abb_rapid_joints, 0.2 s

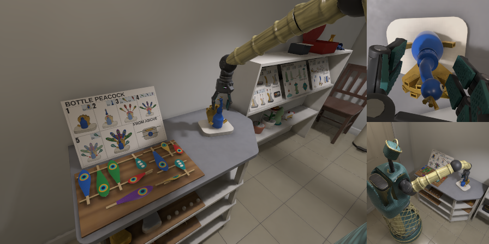R joints 124 31 16 79 -39 -54 40, 857 -433 948, -2 2 -100, 51 86 0, 68. Torso joints 676. Base. Camera 204 158 1376, 74 -40 -54, -45 -89 4
MoveAbsJ [124.1,31.0,16.4,78.7,-38.6,-53.7,39.7], vmax, fine, tool0;
g_MoveTo 67.8;
Set_torso [676.1];
Set_base [0.0,0.0,0.0];

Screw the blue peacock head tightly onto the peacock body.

MoveAbsJ [122.7,33.9,21.4,78.5,-45.0,-56.4,16.8], vmax, fine, tool0;
